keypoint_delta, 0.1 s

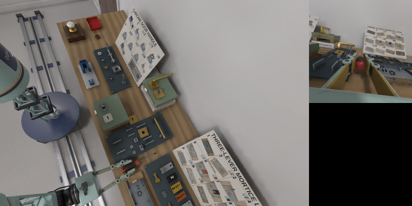R -15 843 0, 90 7 43, 44 -2 -90, 31. Base. Camera 891, 13 91 40, 99 -14 0

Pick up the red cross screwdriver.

R497440496499516490475512549 B500500500
